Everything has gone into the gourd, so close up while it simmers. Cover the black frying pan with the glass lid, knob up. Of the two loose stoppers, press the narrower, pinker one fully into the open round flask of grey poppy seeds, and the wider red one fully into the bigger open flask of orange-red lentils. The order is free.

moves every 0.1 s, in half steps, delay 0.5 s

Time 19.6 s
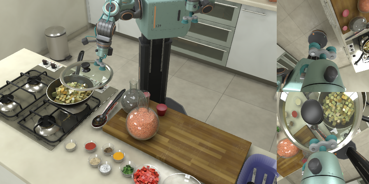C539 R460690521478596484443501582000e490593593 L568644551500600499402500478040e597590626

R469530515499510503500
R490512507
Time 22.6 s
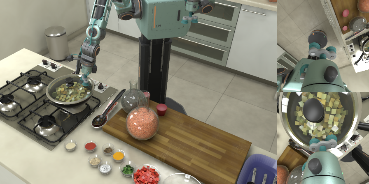C539 R441718531474596490462500593040e475605579 L567644551500600499402500478040e597590626

R612492496505500489500
R613500500506500487500
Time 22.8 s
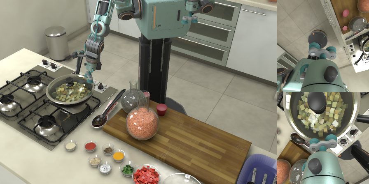C539 R451712531477597491462500592040e481600583 L567644551500600499402500478040e597591626

R613510504506500487500
R614518509506500487500
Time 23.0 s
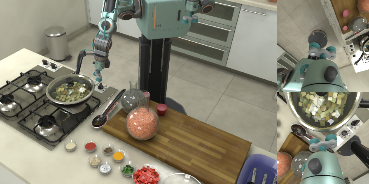C539 R463710530481598492462500592040e485599585 L568644551500600499402500478040e597590626

R610524511504500488500
R606532512505500489500e537518483
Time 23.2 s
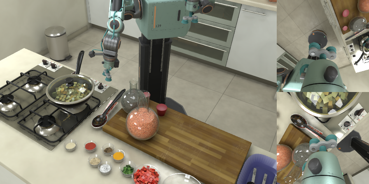C539 R472710530483598494462499592040e487598585 L568644551500600499402500478040e597590626

R601536512503500491500
R579542510502500492500
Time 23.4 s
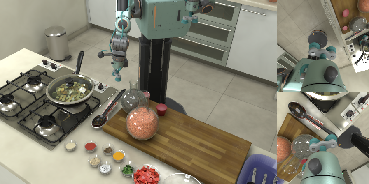C539 R487710530489599496462499592040e492599585 L568644551500600499402500478040e597590626

R549542506503500493500
R521530503
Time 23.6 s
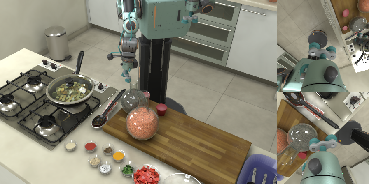C539 R496712530492600497462499592040e493599584 L568644551500600499402500478040e597590626

R504514502
R498502501499500498500
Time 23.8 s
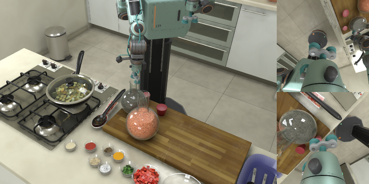C539 R507716532495600499462499593040e497601582 L568644551500600499402500478040e597591626

hold
hold
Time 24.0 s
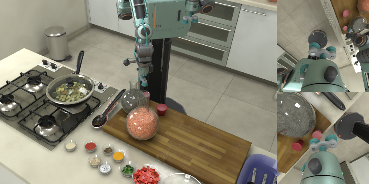C539 R515720532498600500462499593040e501604580 L568644551500600499402500478040e597591626

hold
R499524498500500500460
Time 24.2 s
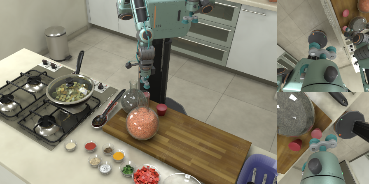C539 R516723532498600501462499592040e502607577 L568644551500600499402500478040e597591626

R499548498
R499552498499500498500
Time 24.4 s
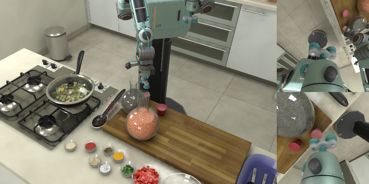C539 R516723533499600500462499592040e501607577 L568644551500600499402500478040e597591626

R499546498
R500532500
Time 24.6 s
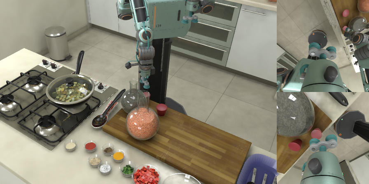C539 R516723533499600500462500592040e501607577 L568644551500600499402500478040e597591626

R500520500
R500510500
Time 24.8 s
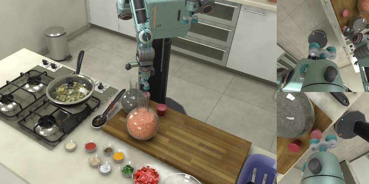C539 R516726533499600500462499592040e502608576 L568644551500600499402500478040e597591626

R498500501
R498476501
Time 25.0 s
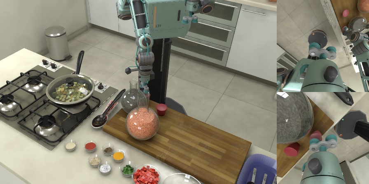C539 R516733532500600500462500592000e502613572 L568644551500600499402500478040e597591626

R500450500
R501436502
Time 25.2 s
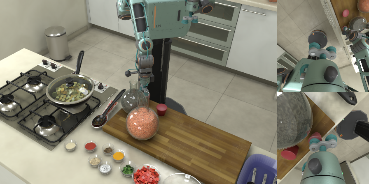C539 R516735532500600499462501592000e502614571 L568644551500600499402500478040e597591626

R499438503
R498462501
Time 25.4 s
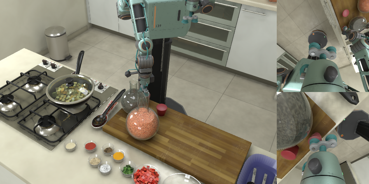C539 R516735532500600498462502592000e502614570 L568644551500600499402500478040e597591626

R500486500
hold
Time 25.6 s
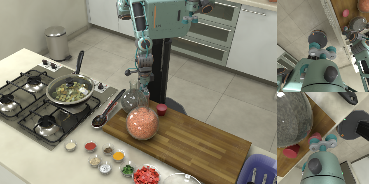C539 R516730532501600497462503592000e501611573 L568644551500600499402500478040e597591626

R501502497508500504500
R500500500509500503500
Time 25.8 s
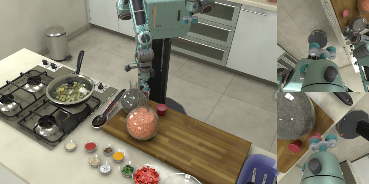C539 R516724532501600497462503592000e500606577 L568644551500600499402500478040e597591626

hold
R499500503507500503500
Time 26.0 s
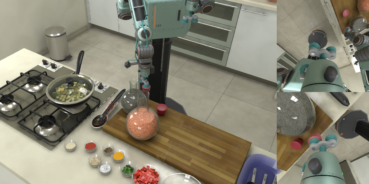C539 R516722533501600497462503592000e500606578 L568643552500600499402500478040e597591626

R498498501
R498478497507500503500
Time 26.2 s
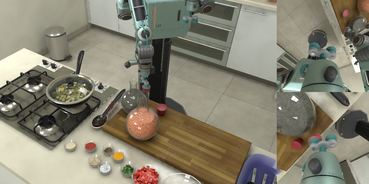C539 R516722532501600497462503592000e500605578 L568644551500600499402500478040e597591626

R496454493
R493428493507500503500
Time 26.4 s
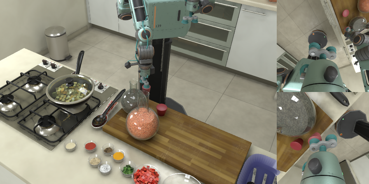C539 R516722532500600499462501592000e500606578 L568644551500600499402500478040e597591626

R492412491
R488404486
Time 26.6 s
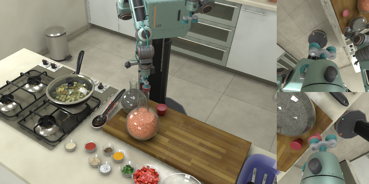C539 R516722532500600499462501592000e500606578 L568644551500600499402500478040e597591626

R485406481
R482408476
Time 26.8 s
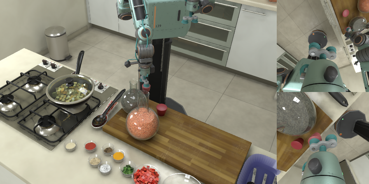C539 R516719532500600499462501592000e500605579 L568644551500600499402500478040e597591626

R476414468
R462436453508500504500
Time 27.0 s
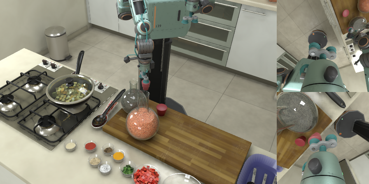C539 R515711531500600499462501592000e498601582 L568644551500600499402500478040e597591626

R448462443
R449488448507500503500
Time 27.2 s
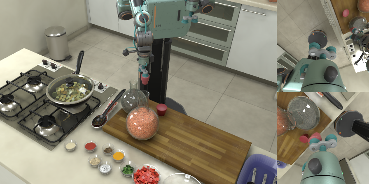C539 R513698529500600499462501593000e496596589 L568644551500600499402500478040e597591626

R459504460
R478508478
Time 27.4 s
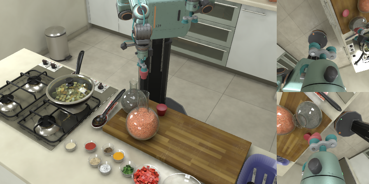C539 R512691527500600499462501593000e495594591 L568644551500600499402500478040e597591626

hold
hold
